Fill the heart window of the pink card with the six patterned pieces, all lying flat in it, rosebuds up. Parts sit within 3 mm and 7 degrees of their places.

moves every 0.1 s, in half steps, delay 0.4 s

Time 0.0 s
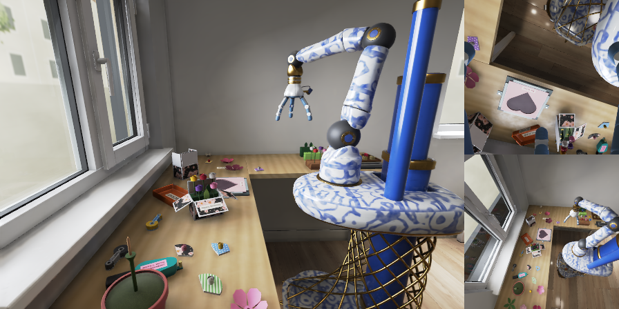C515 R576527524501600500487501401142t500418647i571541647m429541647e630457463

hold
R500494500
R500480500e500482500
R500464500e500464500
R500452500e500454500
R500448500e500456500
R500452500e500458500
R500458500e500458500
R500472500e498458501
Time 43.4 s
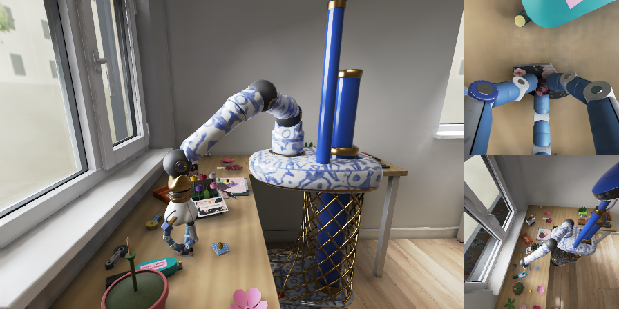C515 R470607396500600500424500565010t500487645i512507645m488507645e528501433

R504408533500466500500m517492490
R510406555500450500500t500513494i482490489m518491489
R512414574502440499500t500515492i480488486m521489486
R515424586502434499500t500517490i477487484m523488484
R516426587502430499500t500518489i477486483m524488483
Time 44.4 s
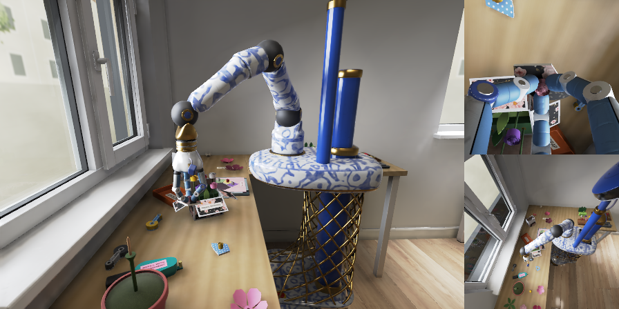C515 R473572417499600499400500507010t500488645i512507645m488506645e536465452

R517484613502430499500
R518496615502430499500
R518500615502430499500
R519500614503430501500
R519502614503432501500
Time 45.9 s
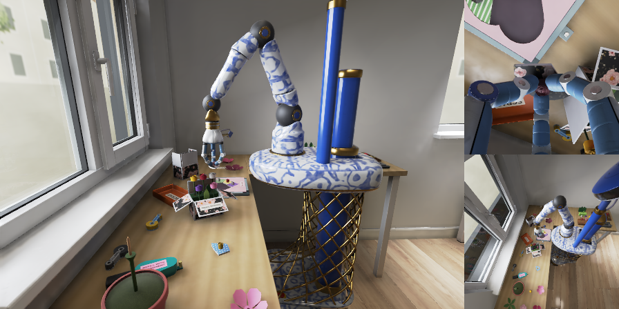C515 R485577494500600500523500403010t500488645i511507645m488506645e529448495

R503546505
R500530500
R500516500t500511494i484490490m518493490
R500506500500500500500t500510495m517494491
hold
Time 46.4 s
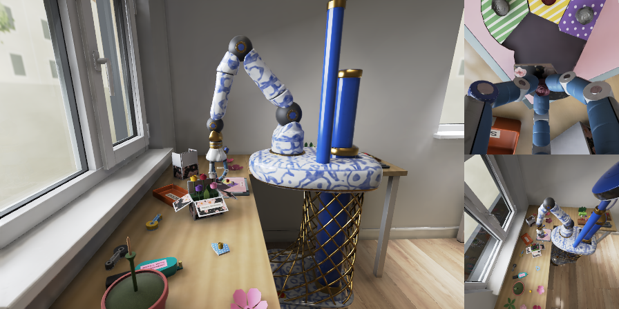C515 R487598504500600500552500414010t500488645i511507645m488506645e512458501

hold
R500500500500498500500
R499502503502492499500
R495506504501488497500
R496508502t500512494m518493490
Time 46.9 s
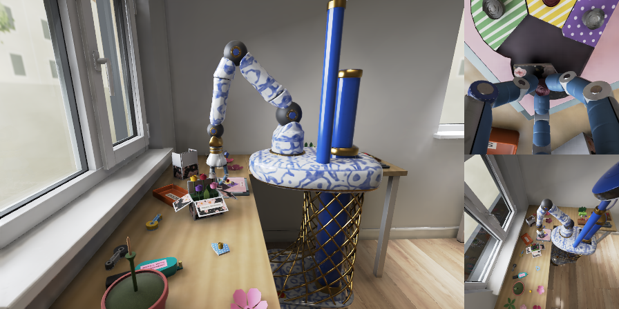C515 R487601503500600500552500414010t500487645i512507645m488507645e510460502

R498510501
R497506499t500512493i482490489m518492489
R494504496i482490488
R494504496t500513493m519492488
R497504499i481489488m520491488
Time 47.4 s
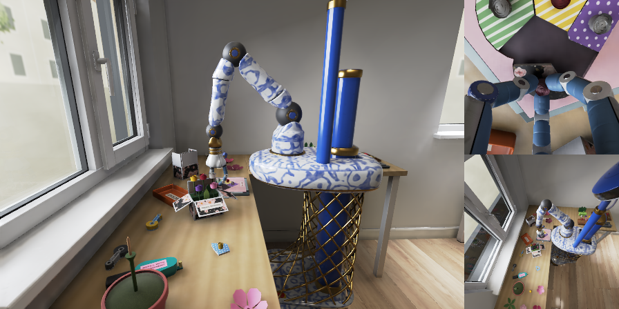C515 R487603504501600500557499418010t500487645i512507645m488507645e508462502

Rt500514492i480489487m520491487
R500500500
hold
hold
R500498500t500512493i482490488m519492488
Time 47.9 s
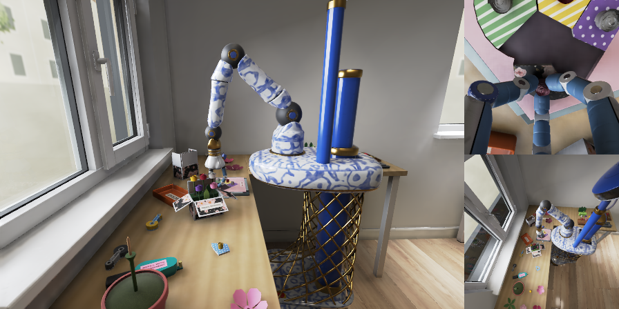C515 R486604503501600500557499418010t500488645i512507645m488507645e507463502

Rt500506497i491495495m509496495
R500498500t500499500i500500501m500500501
R500498500t500499500i501500500m499501500
R500496500t500499500i501501500m499501500
R500496500t500498499i501501499m499501499
R500496500t500496499i503502499m497502499e505496491
R500494500t500493501i507504500m493504500
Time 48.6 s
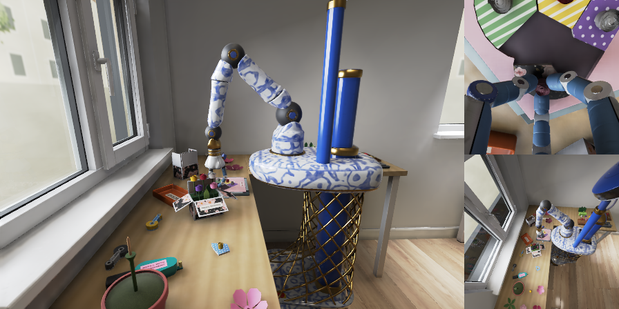C515 R486604503501600500557499418014t500486645i513508646m487508646e508463502

R500486500t500493502m494503501
R501474502i504502501
R500454504t500497501i502501501m498501501
R495436513
R484428542500502500500
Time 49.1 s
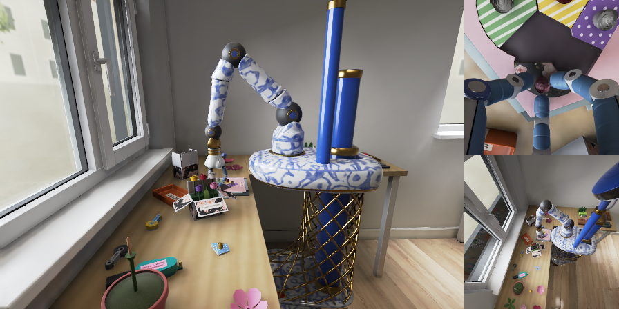C515 R485602503501600500557499418027t500479646i519511646m481511645e509461500

R471428575501506502500
R463434596501508502500
R458438605501508502500
R458440610503508501500e511494533
R458440610503510501500e504498529
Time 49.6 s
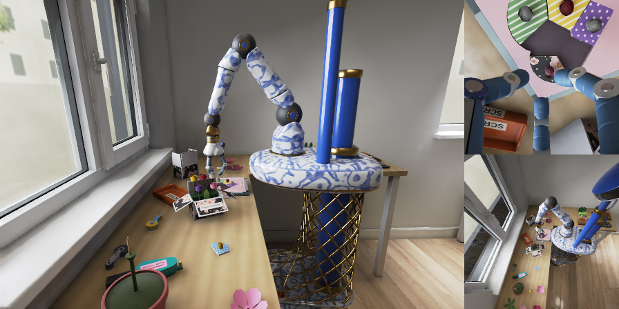C515 R482586512500600500555500417032t500476647i521512646m480512646e521452504

R457442608501510502500e498504529
R458444610501508502500
R455452613503508501500
R454466616503508501500
R453482618502510504500
